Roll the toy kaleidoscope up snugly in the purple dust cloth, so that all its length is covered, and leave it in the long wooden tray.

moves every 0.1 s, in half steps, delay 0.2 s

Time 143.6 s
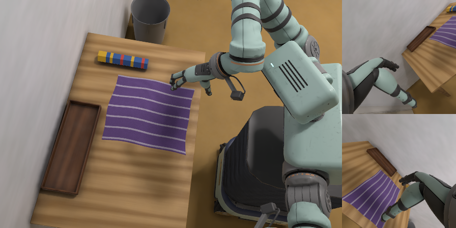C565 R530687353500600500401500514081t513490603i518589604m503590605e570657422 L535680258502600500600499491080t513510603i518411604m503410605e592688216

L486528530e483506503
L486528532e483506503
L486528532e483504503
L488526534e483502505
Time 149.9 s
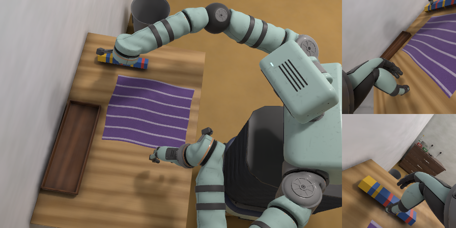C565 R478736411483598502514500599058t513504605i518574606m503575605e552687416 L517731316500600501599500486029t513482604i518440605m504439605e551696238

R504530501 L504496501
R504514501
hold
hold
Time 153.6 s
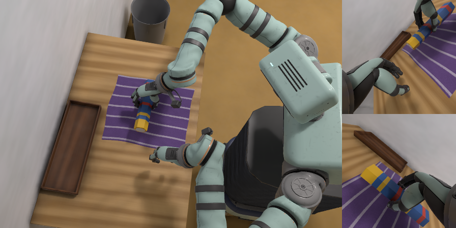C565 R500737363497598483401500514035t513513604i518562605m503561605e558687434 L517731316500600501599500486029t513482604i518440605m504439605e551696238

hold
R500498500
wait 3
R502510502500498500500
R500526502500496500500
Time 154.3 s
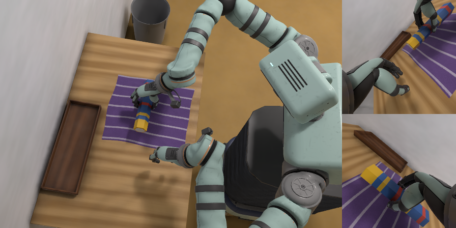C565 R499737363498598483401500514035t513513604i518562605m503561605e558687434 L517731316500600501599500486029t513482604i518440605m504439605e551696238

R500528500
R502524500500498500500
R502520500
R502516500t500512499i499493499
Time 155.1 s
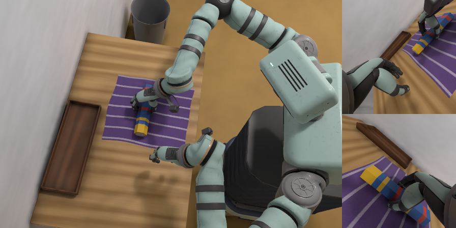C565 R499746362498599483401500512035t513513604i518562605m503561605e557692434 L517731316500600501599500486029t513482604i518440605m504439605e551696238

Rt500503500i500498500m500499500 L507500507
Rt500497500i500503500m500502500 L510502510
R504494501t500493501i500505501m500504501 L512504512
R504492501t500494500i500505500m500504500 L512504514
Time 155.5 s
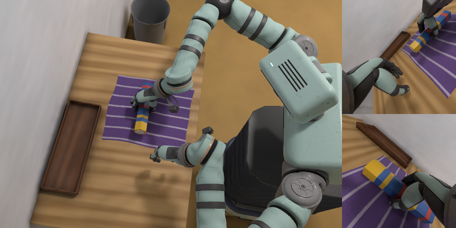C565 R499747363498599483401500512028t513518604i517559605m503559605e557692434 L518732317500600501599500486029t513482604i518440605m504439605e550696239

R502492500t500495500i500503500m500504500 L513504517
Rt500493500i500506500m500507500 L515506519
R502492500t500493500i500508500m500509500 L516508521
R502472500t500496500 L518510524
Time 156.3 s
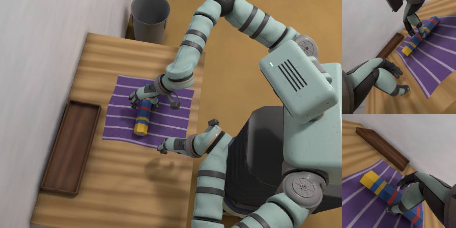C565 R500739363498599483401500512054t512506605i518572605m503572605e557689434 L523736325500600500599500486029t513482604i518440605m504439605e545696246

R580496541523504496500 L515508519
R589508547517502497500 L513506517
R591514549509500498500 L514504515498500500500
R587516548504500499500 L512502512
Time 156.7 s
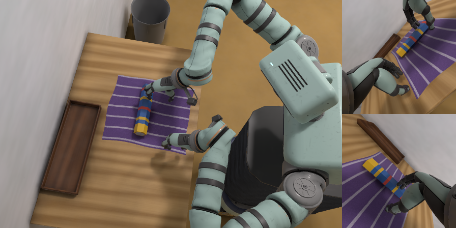C565 R514736371499600497401499514055t512505605i518573605m503573605e562680438 L526739329500600501599500486029t513482604i518440605m504439605e542697251

R581516543 L510502512
R563512532 L507502507
R543508522 L505500505
R523502510
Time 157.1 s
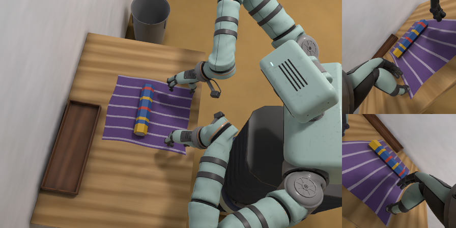C565 R532739381499600499401499514055t512505605i518573605m503573605e571678448 L528740332500600500599500486029t513482604i518440605m504439605e540696255

hold
hold
R502498500
R502500500t500502500i500497500m500497500 L502498500
R502508500t500508500i500491500m500492500 L502508500
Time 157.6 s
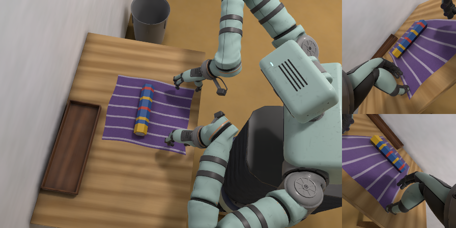C565 R536740383500600500401500514055t512505605i518573605m503573605e573679451 L529740332500600500599500486029t513482604i518440605m504439605e540696255

R502518498t500512500i500488500m500488500 L502518498
R502520498500500498500i500495500m500495500 L502520498
R502518498t500503500i500496500m500495500 L502518500
R502514498t500503500i500498500 L504514501
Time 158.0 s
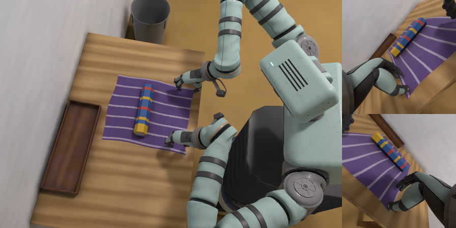C565 R536744383500600500401500514037t512514605i518563605m503564605e573680451 L529743332500600500599500486029t513482604i518440605m504439605e539698255

R502510500i500497500m500498500 L502510500
R502510500t500502500i500499500m500499500 L502508500
R502508500t501503499i500498500m500499500 L502508500
R502504500t500501500i501500500
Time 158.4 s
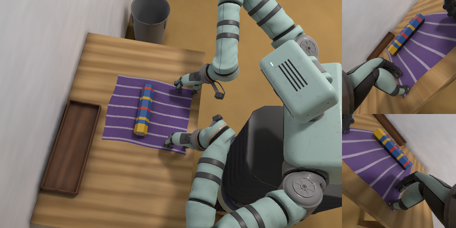C565 R536747383500600500401500514031t512517605i518561605m503561605e571682451 L529747332500600500599500486029t513482604i518440605m504439605e539701256

R502502500502500500500
Rt500499500
hold
Rt500502500i500498500m500498500 Lt500498500i500503500m500502500
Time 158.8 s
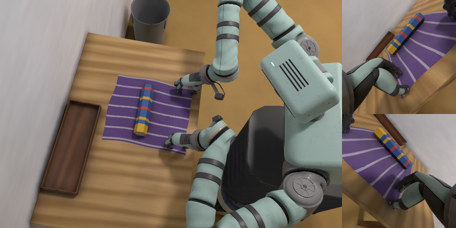C565 R536748383500600500401500514029t513519605i518560605m503561605e571682450 L529748333500600500599500486030t513482604i518439605m504439605e539702256

Rt500504500i500496500m500495500 Lt500496500i500505500m500505500
R502500500
Rt500505500i500495500m500495500 Lt500496500i500505500m500505500
Rt500504500i500495500m500495500 Lt500496500i500505500m500505500
R502498498t500504500m500495500 Lt500496500i500505500m500505500
Rt500504500i500495500m500495500 L502498498t500496500i500505500m500505500
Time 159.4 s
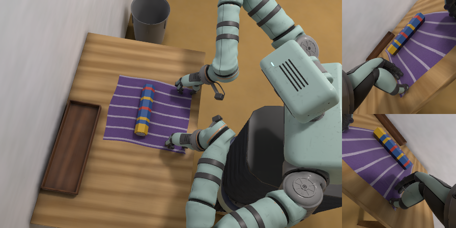C565 R536748383500600500401500514022t513522604i518557605m503556605e571682450 L528748333500600500599500486022t513478604i518444605m504444605e539702256

R502500500t500504500i500495500m500495500 Lt500496500i500506500m500505500
Rt500504500i500495500m500495500 Lt499496500i500506500m500505500
Rt500505500i500495500m500495500 L504498501t499496500i500506500m500505500
Rt500505500i500495500m500495500 Lt500496500i500507500m500505500
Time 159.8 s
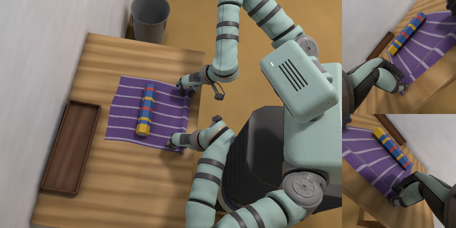C565 R536748383500600500401500514012t513526605i518551605m503550605e571682450 L528748332500600500599500486012t513474604i518449606m504450605e539702255

Rt500505500i500495500m500495500 L502500500t500495500i500507499m500505500
Rt500505500i500495500m500495500 Lt500495500i500507498m500505500
Rt500505500i500495499m500495500 Lt500495500i500506498m500505500
Rt500506500i500494499m500494500 Lt500494500m500505500
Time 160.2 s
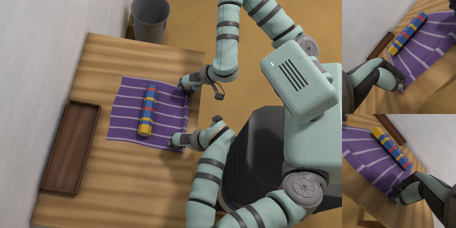C565 R536748383500600500401500514001t513531605i518545606m503544605e571682450 L528748332500600500599500486001t513470605i518456606m504456605e539702255

R502500500i499498499m500499499 Lt500493500
Rt501517494i498489496m501494497 Lt500492499
Rt503530486i497481491m501490494 Lt501489497i499503499m500503498
Rt505537479i496475486m501487493 L502500500t502476490i498513494m501508495
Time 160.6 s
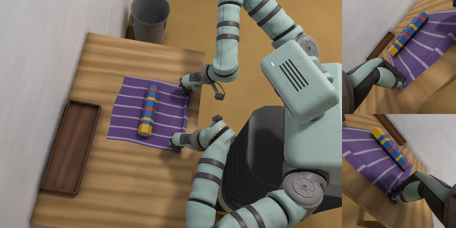C565 R536747383500600500401500514000t513532606i519543606m503541606e571682450 L529748332500600500599500486000t513467606i518460605m504461606e539702255

Lt504466483i497521489m501511493
Lt506465481i497523487m502511494
Lm502510494
R502498500 Lt506469482
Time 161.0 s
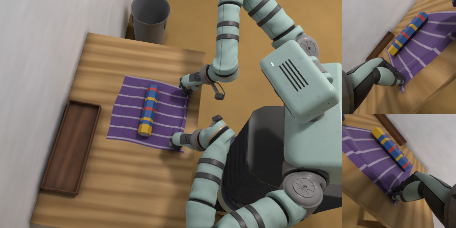C565 R536748383500600500401500514000t513533606i519543606m504539605e571682450 L529748333500600500599500486000t510460604i517460605m503463605e539702256

hold
hold
R508480499499500496500 L509478498501500496500
R515460497498500491500 L517458497499500492500
R519446497498500489500 L521444498498500489500
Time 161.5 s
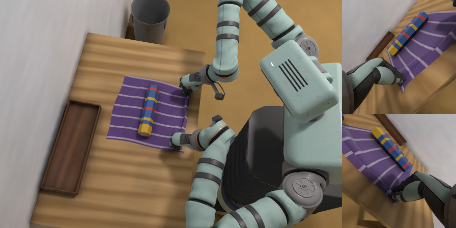C565 R536748383500600500401500514000t513534606i519543606m504538605e571682450 L529748332500600500599500486000t511458604i518461604m503463605e539702256

R523440498498500487500 L521440496498500487500
R523440496498500487500 L521440496498500487500
R521442496498500487500 L521442496498500487500t501505501i500497501m500496500
R517450497498500489500 L519448497498500487500
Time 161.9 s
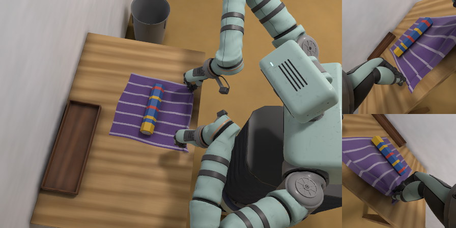C565 R540737382508600499401508514000t513534605i519543606m504538605e575677452 L533737332508600499599492486000t511458604i518461604m503463605e541692255

R514460499498500491500 L516456499500500490500
R508476499499500494500 L510474500t500502500i500501500
Lt500500499i500504499
Lt500503500i500502500m499498501
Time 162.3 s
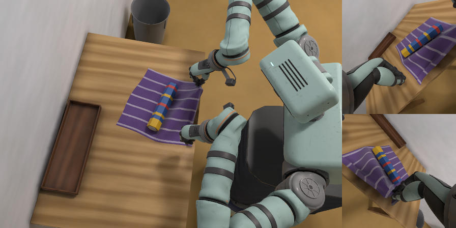C565 R544727382516599497402516514000t513534605i519543606m504538605e578672452 L537726331517599498598483486000t512460604i519457606m503461604e543684254

Lt499504500i500501500m499497501
hold
R504496499 Lt499503500
L502498498t499502500m499498502
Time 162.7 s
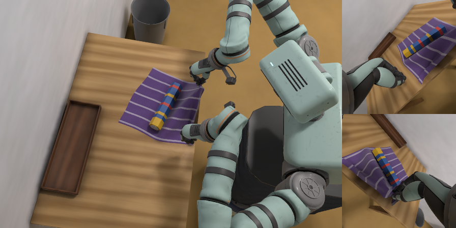C565 R544726382517598497403518514000t513534605i519543606m504538605e579672452 L537725331517599498597483486000t512460603i519458606m503461604e544683254

L500498498t499501500i500501500
Lt499501500
Lt499502500
hold
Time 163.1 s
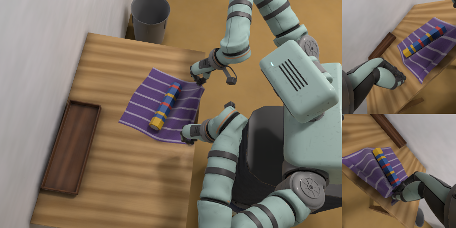C565 R544726382517598497403518514000t513534605i519543606m504538605e579672452 L537725331517599498597483486000t512461602i519458606m503461605e544684254

Li500499500
Lt499501500i501500500
hold
L503504505500500502500t499502500i501497501m499496501
L501518514499500506500t499511501i501490502m499489502
L500526520500500510500t498521501i501481502m499483502
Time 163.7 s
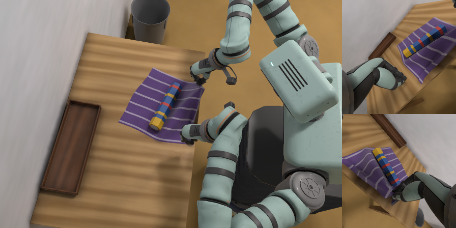C565 R544726382517598497403518514000t513534605i519543606m504538605e579672452 L537725331517599498597483486000t511461602i520459605m502461605e544684254

L500530522502500513500t499521501i500482501m500485500e479528525
L500530524502500513500t501514501i499485500m501487500
L500530524502500513500t501506500i499492498m501493499
L500528520502500513500t501501500i499497498
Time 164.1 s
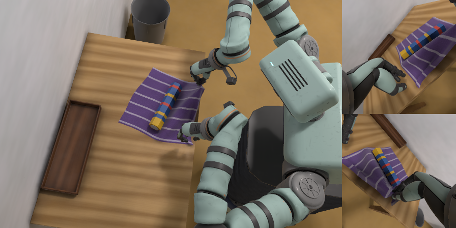C565 R544726382517598497403518514000t513534605i519543606m504538605e579672452 L536731335510599498598489486020t510478603i521445608m501446606e540686259

L501528518502500511500
L501526514501500508500t501500501m501500500
L501524508i499500500
L501522504t501499501
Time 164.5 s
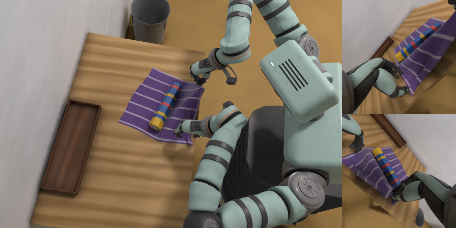C565 R544726382517598497403518514000t513534605i519543606m504538605e579672452 L535738339503600499599497486032t511483603i519438606m502439606e537690265

L502522500i499501500
L504520499t501499500
L504514499
L502510500
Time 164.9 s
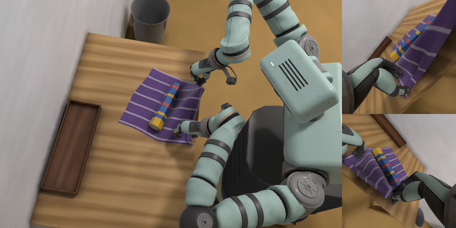C565 R544726382517598497403518514000t513534605i519543606m504538605e579672452 L535744341500600499599500486031t512483604i518439606m503439606e535694267

L502510500
L502506500
L502502498
hold
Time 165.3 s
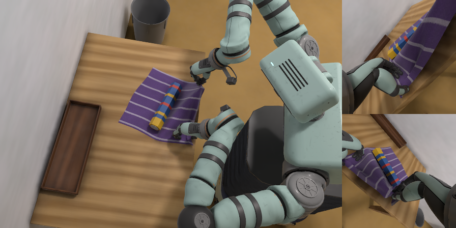C565 R544726382517598497403518514000t513534605i519543606m504538605e579672452 L535748341500600499599500486030t513482604i518439606m503439606e535696268

R500498500
Li499500499
Lt500496500i500506500m500505500
Li500505500
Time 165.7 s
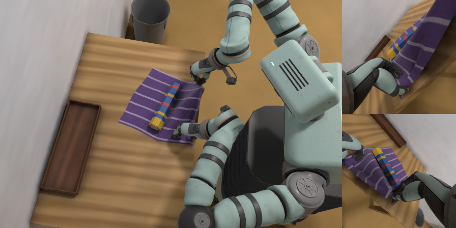C565 R544726382517598497403518514000t513534605i519543606m504538605e579672452 L535748341499600499599501486030t513482604i518440606m503440605e535697268

Lt500496500m500505500
Lt500496500i500506500m500505500
Lt500496500m500505500
Lt500496500i500506500m500505500
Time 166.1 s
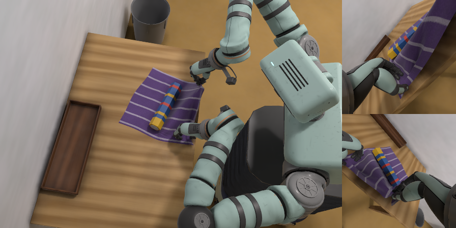C565 R544726382517598497403518514000t513534605i519543606m504538605e579672452 L535748341499600499599501486022t513478604i518443606m503445605e535697268

L502500498t500496500i500507500m500505500
Lt500496500i500507499m500505500
Lt500496500i500507499m500505500
Lt500496500i500507500m500506500
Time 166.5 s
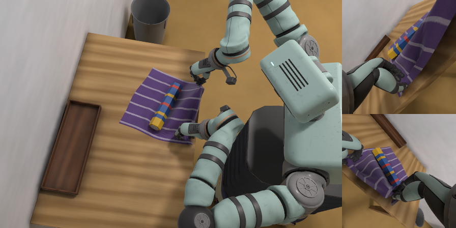C565 R544726382517598497403518514000t513534605i519543606m504538605e579672452 L535748341499600499599501486011t513474604i518450606m503451605e535697267

Lt500495500m500505500
L504502501t500495500i500506499m500506500
Lt500495500i500506498m500506500
Lt500494500
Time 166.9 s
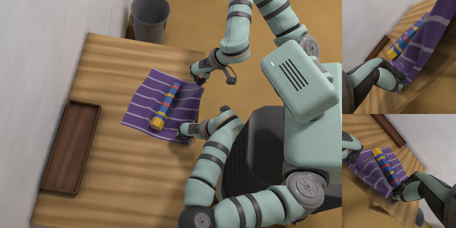C565 R544726382517598497403518514000t513534605i519543606m504538605e579672452 L535748341500600499599500486001t513470605i518457606m503457605e535697267

L502502498
Lt502485495i498508497m501505497
L502502498t503473487i497516492m501510494
Lt505465480i496521487m502513492
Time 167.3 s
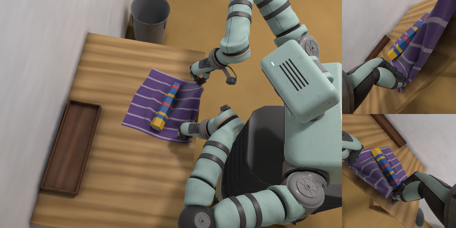C565 R544726382517598497403518514000t513534605i519543606m504538605e579672452 L535748341500600499599500486000t512469606i518461605m503460606e535696268

hold
hold
Li497517489
hold
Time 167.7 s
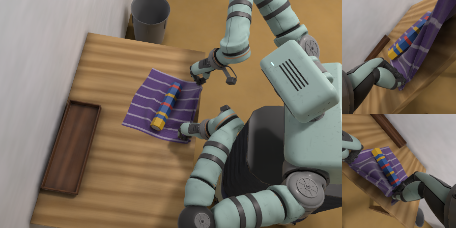C565 R544726382517598497403518514000t513534605i519543606m504538605e578672452 L535748341500600499599500486000t510464604i517465603m503461606e535696268

Lt507472483
Lt507473484
hold
hold
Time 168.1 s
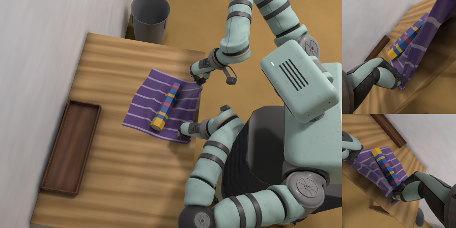C565 R544726382517598497403518514000t513534605i519543606m504538605e579672452 L535748341500600499599500486000t510461603i517466603m503461606e535696268

hold
hold
hold
hold
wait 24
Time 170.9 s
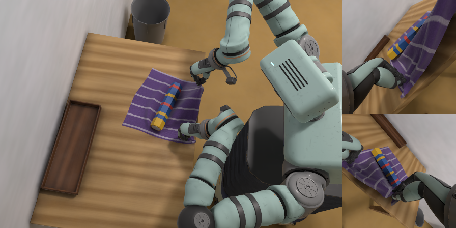C565 R544726382517598497403518514000t513534605i519543606m504538605e579672452 L535748341500600499599500486000t511458602i517465603m503463605e535697268

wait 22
R503496505 L503480496501500496500t506477486
R504496513 L503458494500500490500
R505496517 L503444494498500487500m502511493
R505498519 L503442494498500487500
R505498519 L503442494498500487500
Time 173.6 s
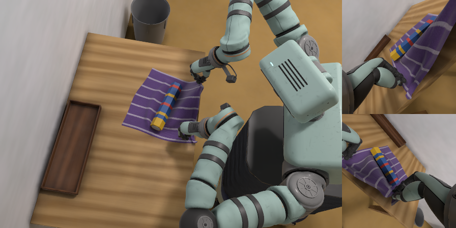C565 R544726384517598497403518514000t513534605i519543606m504538605e580672453 L535742340505600499599495486000t511457601i517465603m503462605e536694266

R505498519 L503442492498500487500t501504501i501496502m500498499
R503498515 L503448494500500490500i501495502
R502498511 L503458494499500492500t500504501i502495502m500499499
R503498505 L503474496499500494500
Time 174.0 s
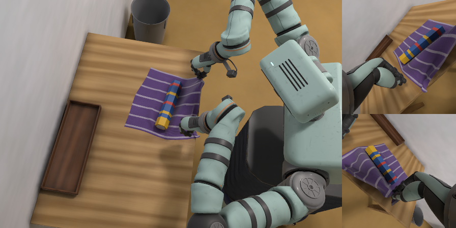C565 R545726388517598497403518514000t513534605i519543606m504538605e583673457 L536730339514599498598486486000t511457601i518464603m503460605e539685263

Lt499503501i502499501m500499501e498506502
R502496500
Lm500499500
Lt498504501i501498501m500499500
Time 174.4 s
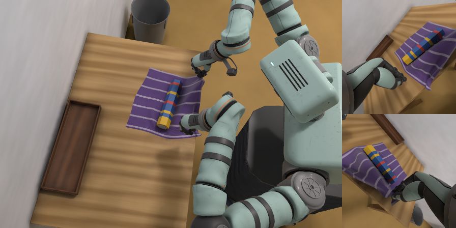C565 R545726389517598497403518514000t513534605i519543606m504538605e585674458 L536726339518598498597482486000t512458601i520462604m503460605e540682262

Lt498504500
hold
R500496498 Lt497504500
Lt497504501i501499501
R502498498
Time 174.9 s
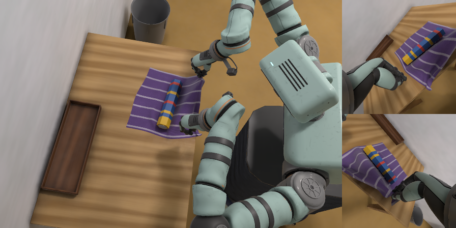C565 R545726389517598497403518514000t513534605i519543606m504538605e585674458 L536726339518598498597482486000t512458600i520461604m503460605e540683262

hold
hold
R502496498 Li501498501
L501502504501498504500t496506501i502496502m499497501
L502514511500494510500t496515502i503489503m499489502
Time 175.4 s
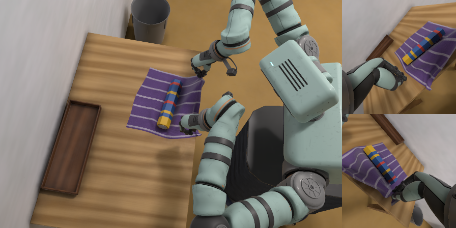C565 R545726389517598497403518514000t513534605i519543606m504538605e585674458 L536726339518598498597482486000t512459600i521461604m503460605e540683262

L501524516501492514500t496525502i502479504m499478503
L501524518501492514500t497525501i501478502m499478501
L503524519501492514500t500516501i499483501m501486499
L503526519501490514500t501508501i497492499
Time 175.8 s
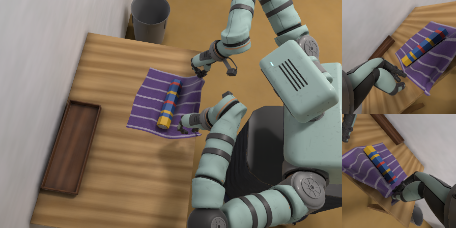C565 R545726389517598497403518514000t513534605i519543606m504538605e585674458 L536730341510599499599490490016t508475602i523447608m502445607e539683266

L503526519501490516500t502503501i498492499
L501524516501492516500t502501501i499493499
L502522513502494513500i499493498m501499500e489516526
L503520507t502500501i499495498
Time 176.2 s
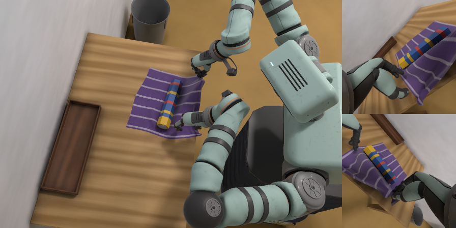C565 R545726389517598497403518514000t513534605i519543606m504538605e585674458 L535737346498600500600502497037t510487603i520438609m503436606e537682274

L501520504i499497498
L502518502i499501498
L502518500t501499500
L502516498
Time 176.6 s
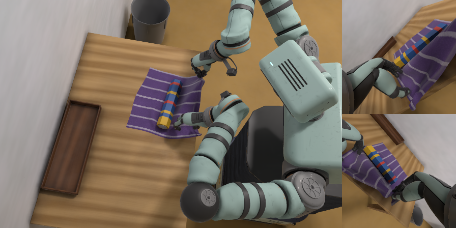C565 R545726389517598497403518514000t513534605i519543606m504538605e585674458 L535741347495600500600505499040t511487604i519433607m504435606e535685279

L502514498i499500499
L502512498t501500501
L502510498
L502508500
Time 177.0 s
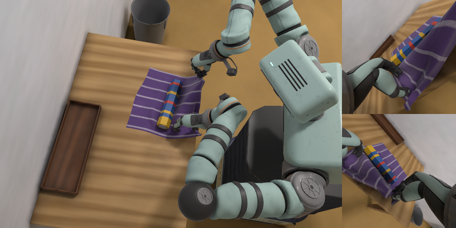C565 R545726389517598497403518514000t513534605i519543606m504538605e585674458 L535746348495600500600505499038t512486604i518435606m504435606e534688280

L502506500
hold
hold
hold
